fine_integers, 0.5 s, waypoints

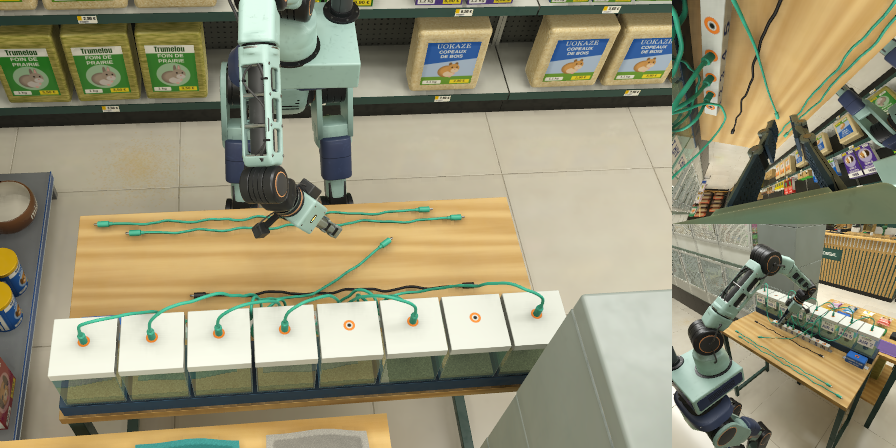R 521 53 963, -25 46 -85, -76 -64 -12, 24. Camera 1407 -89 2280, -56 10 -82, 9 99 6
52148,5276,96308,-25041,11233,6189,2417

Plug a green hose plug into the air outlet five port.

49057,16402,85258,-23022,12210,9592,2415
